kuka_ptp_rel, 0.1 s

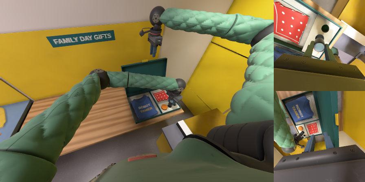R joints 106 61 -98 113 99 -93 -38, 703 -334 411, 0 0 -100, 100 1 0, 30. L joints 76 -16 -103 88 75 -78 33, 468 -443 83, 1 -5 -100, -96 -27 1, 35. Torso joints 767. Base. Head -18 48. Camera 139 -33 723, 63 -20 -75, -31 -95 0

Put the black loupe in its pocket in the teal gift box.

R: GRIP(30.3)
L: PTP_REL {A1 -0.33, A2 -0.14, A3 -0.22, A4 -0.41, A5 -0.23, A6 0.20, A7 -0.16}
L: GRIP(28.6)
